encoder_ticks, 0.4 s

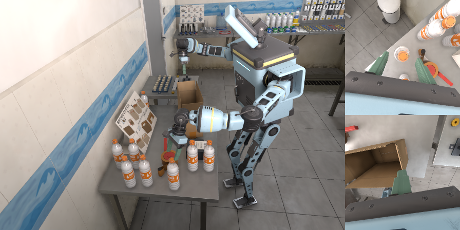R joints 81 64 -49 112 97 -107 -128, 401 -332 374, 2 17 -98, -9 -98 -17, 0. L joints 90 39 -76 63 66 -79 -139, 650 366 259, 31 11 -94, 30 -95 -2, 65. Torso joints 504. Base. Camera 771 1174 1044, -14 -82 -56, -98 21 -7
2974,2781,1491,3321,3155,834,597,0,3077,2487,1187,2767,2796,1149,472,65,504,0,0,2048

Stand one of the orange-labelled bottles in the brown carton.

2974,2781,1491,3322,3155,834,597,0,3034,2462,1182,2726,2778,1200,467,65,504,0,0,2048
